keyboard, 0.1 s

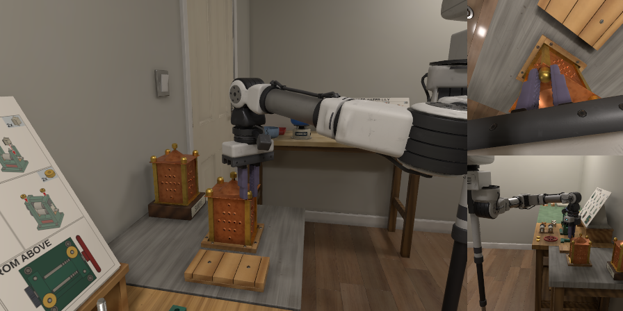R 30 245 671, 0 100 0, -84 0 -54, 17. Base. Camera 1188, 0 23 97, 100 2 0

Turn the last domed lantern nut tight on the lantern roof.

> e12 x17
